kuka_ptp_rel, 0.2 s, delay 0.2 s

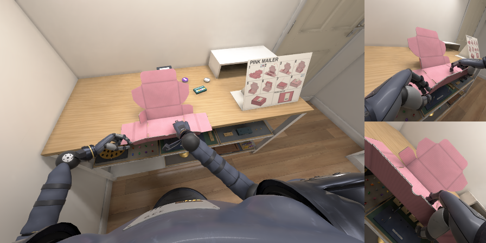R joints 3 13 -39 115 -18 -67 31, 470 -55 808, 25 -4 -97, 95 20 24, 57, tips 15 13 124, 23 86 126, 6 83 125, -9 41 64, -21 39 59. L joints -11 35 3 105 92 -55 -13, 426 213 844, -8 -76 -65, -96 24 -16, 6, tips 15 -36 124, 24 -57 125, 6 -57 125, -10 -40 66, -22 -39 60. Torso joints 712. Base. Head -10 55. Camera 119 -12 1413, 57 -10 -81, -18 -98 0

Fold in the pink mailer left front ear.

R: PTP_REL {A1 0.06, A2 -0.01, A3 0.02, A4 -0.11, A5 0.07, A6 0.03, A7 -0.01}
R: GRIP(41.9)
L: PTP_REL {A1 -1.65, A2 -2.52, A3 -2.31, A4 1.42, A5 -2.49, A6 2.24, A7 -0.84}
L: GRIP(5.5)
